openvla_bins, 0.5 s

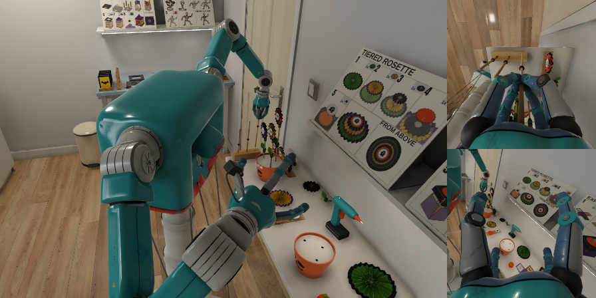R 95 69 608, 51 -39 77, 78 58 -22, 126, tips 0 -73 123, 72 0 123, 0 72 123, -72 0 123. L 184 -168 1624, -7 77 63, 51 -52 69, 1, tips 0 7 123, 7 0 123, 0 -7 123, -7 0 123. Base. Camera 953, 1 -85 -52

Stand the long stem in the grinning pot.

128 128 128 128 128 128 255 128 128 128 128 128 128 128 128 128 128 128 128 120 117 97 113 135 143 0 128 128 128 128 128 128 128 128 128 128 128 128 128 128 128
